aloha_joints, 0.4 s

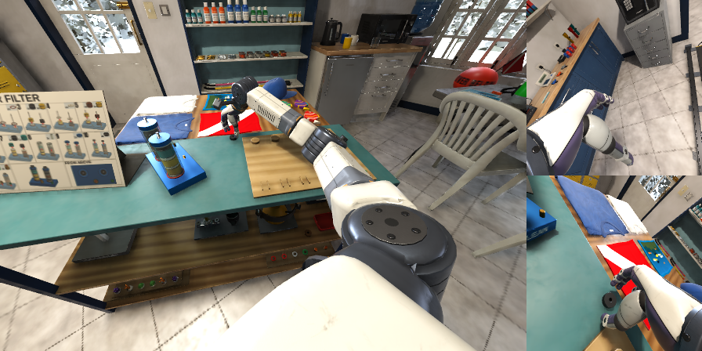R joints 68 47 -46 67 57 -72 11, 707 -423 48, -1 0 -100, 100 -3 -1, 57, tips 15 12 124, 23 83 126, 6 84 125, -10 40 66, -21 39 60. L joints 83 135 -59 105 67 -98 61, 100 731 205, 0 0 -100, 12 -99 0, 96, tips 15 12 123, 21 -106 124, 4 -106 125, -13 -107 122, -28 -104 102. Torso joints 531. Base. Head -43 44. Camera 110 -56 446, 53 -49 -69, -68 -73 0
[1.456, 2.348, -1.035, 1.825, 1.164, -1.716, 1.060, 1.00, 0.015, 0.012, 0.123, 0.021, -0.106, 0.124, 0.004, -0.106, 0.125, -0.013, -0.107, 0.122, -0.028, -0.104, 0.102, 1.182, 0.829, -0.795, 1.166, 0.999, -1.258, 0.195, 0.59, 0.015, 0.012, 0.124, 0.023, 0.083, 0.126, 0.006, 0.084, 0.125, -0.010, 0.040, 0.066, -0.021, 0.039, 0.060, 0.531, 0.000, 0.000, 0.000, -0.750, 0.768]

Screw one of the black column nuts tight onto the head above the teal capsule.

[1.456, 2.347, -1.034, 1.825, 1.164, -1.716, 1.060, 1.00, 0.015, 0.012, 0.123, 0.021, -0.106, 0.124, 0.004, -0.106, 0.125, -0.013, -0.107, 0.122, -0.028, -0.104, 0.102, 1.164, 0.808, -0.795, 1.090, 0.994, -1.197, 0.144, 0.50, 0.015, 0.013, 0.125, 0.023, 0.076, 0.126, 0.006, 0.078, 0.125, -0.010, 0.041, 0.066, -0.021, 0.039, 0.059, 0.531, 0.000, 0.000, 0.000, -0.749, 0.768]
